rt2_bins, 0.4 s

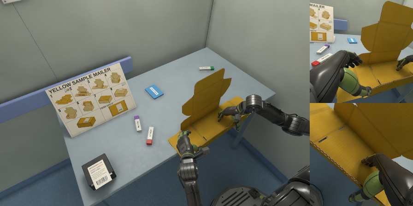R 450 -50 810, -21 -3 -98, 95 22 -22, 96, tips 16 -8 123, 21 104 125, 4 107 125, -13 107 121, -28 104 102. L 442 207 876, 18 -73 -65, -98 -8 -19, 73, tips 15 -3 124, 21 -91 125, 4 -91 125, -12 -91 122, -28 -93 108. Base. Camera 122 569 1687, 59 -30 -75, -50 -87 -5

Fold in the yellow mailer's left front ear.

0 128 128 128 128 128 128 0 128 128 128 128 128 128 129 127 128 128 128 128 128 128 128 110 122 118 90 138 149 60 128 128 128 128 128 128 128 128 128 128 128 128 128 128 128 128 128 128
